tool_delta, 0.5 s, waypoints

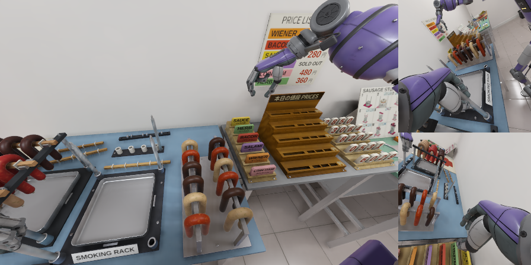R 217 196 452, 0 100 0, -92 0 40, 30, tips 15 24 124, 24 70 125, 7 69 125, -10 40 66. L -384 343 55, 7 100 5, -79 9 -60, 4, tips 13 -38 124, 24 -58 125, 6 -56 125, -10 -43 55. Base. Camera 1311, 0 64 76, 100 0 0

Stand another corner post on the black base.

R500500500500500500501t500501500i500500500m500500500r500500500 L500501508500500500496t502485494i498509496m500507497r500500500 B500500500
